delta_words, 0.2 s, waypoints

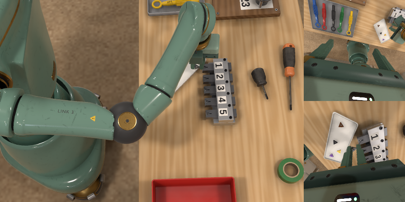R 44 978 565, 3 100 0, 99 -3 -11, 13. L -26 737 788, 0 100 0, 1 0 -100, 110. Camera 1043, -8 90 42, 100 8 0

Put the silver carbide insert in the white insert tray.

R left 19 down 15 away 27 cw 7 tipleft 1 close 4 L right 0
